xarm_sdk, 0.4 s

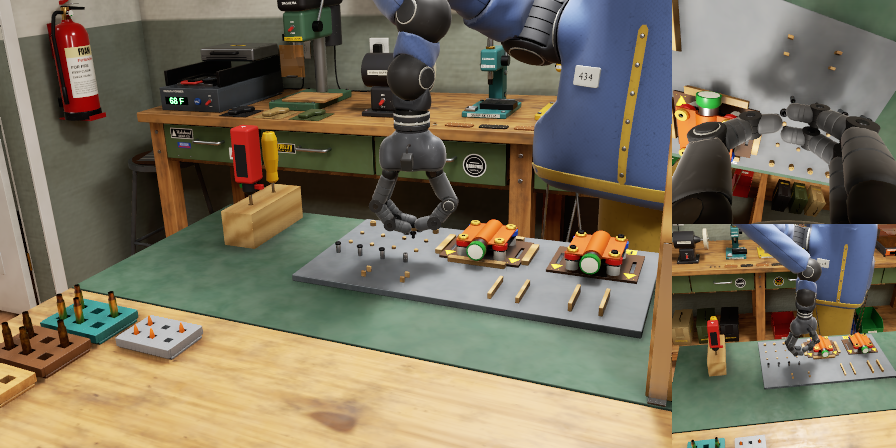R 667 -53 68, 0 0 -100, 57 -82 0, 0, tips 0 -13 159, 15 12 161, -15 7 159. Camera 1516 794 515, -59 -74 -34, -77 64 -6
arm.set_servo_cartesian([667.5, -53.3, 68.0, 179.8, 0.0, 34.6])
arm.set_gripper_position(2)
arm.move_thumb(0.0, -13.5, 158.6)
arm.move_index(15.2, 11.9, 160.5)
arm.move_middle(-15.2, 6.8, 158.8)

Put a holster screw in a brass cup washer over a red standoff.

arm.set_servo_cartesian([604.4, -10.2, 73.9, 179.8, 0.0, 34.7])
arm.move_thumb(0.0, -11.0, 157.0)
arm.move_index(15.2, 9.1, 158.8)
arm.move_middle(-15.2, 7.5, 159.0)
